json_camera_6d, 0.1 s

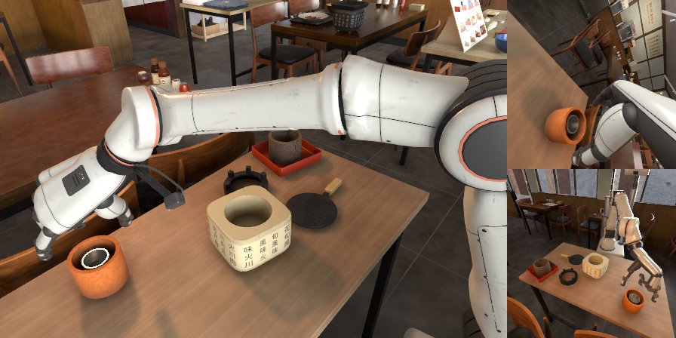R -306 122 640, -24 53 82, -82 34 -47, 82, tips 21 -4 177, 21 137 178, 9 62 105, -14 57 94, -31 55 85. Camera 585, -3 -82 -57
{"arm": {"position": [-0.306, 0.122, 0.640], "rotation": [0.526, 0.777, -0.346, -0.815, 0.344, -0.465], "gripper": 0.082, "thumb": [0.021, -0.004, 0.177], "index": [0.021, 0.137, 0.178], "middle": [0.009, 0.062, 0.105], "ring": [-0.014, 0.057, 0.094], "little": [-0.031, 0.055, 0.085]}}

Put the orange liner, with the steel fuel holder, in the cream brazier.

{"arm": {"position": [-0.306, 0.135, 0.648], "rotation": [0.526, 0.777, -0.346, -0.815, 0.345, -0.465], "gripper": 0.082, "thumb": [0.022, -0.004, 0.177], "index": [0.021, 0.137, 0.178], "middle": [0.009, 0.062, 0.105], "ring": [-0.014, 0.057, 0.093], "little": [-0.030, 0.055, 0.085]}}
